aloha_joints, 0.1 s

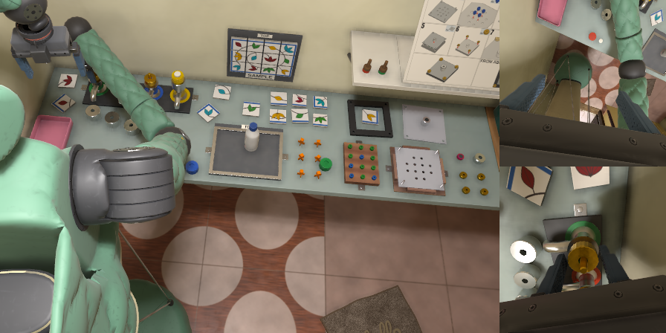R joints 36 6 -38 78 25 -103 128, 823 7 892, 0 0 -100, 100 -3 0, 51. L joints 164 -2 -139 135 -17 33 -126, 443 -36 1347, 0 0 -100, 0 -100 0, 110. Torso joints 897. Camera -303 -366 2200, 47 -10 -88, -11 -99 6
[2.867, -0.033, -2.435, 2.353, -0.293, 0.573, -2.200, 1.00, 0.623, 0.100, -0.665, 1.360, 0.445, -1.798, 2.238, 0.46, 0.897]

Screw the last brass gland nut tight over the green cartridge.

[2.867, -0.033, -2.435, 2.353, -0.293, 0.573, -2.200, 1.00, 0.628, 0.105, -0.676, 1.357, 0.457, -1.793, 2.193, 0.46, 0.897]
